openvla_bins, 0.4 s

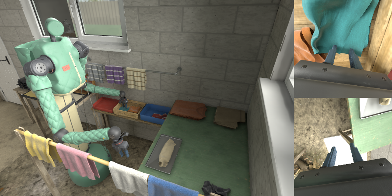R -161 416 1308, 28 86 43, 88 -5 -48, 40. L -290 120 2390, 12 82 56, -76 -29 58, 36. Base. Camera 1974, -6 -85 -53

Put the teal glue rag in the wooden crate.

128 128 128 128 128 128 93 123 127 131 128 128 129 56 128 128 128
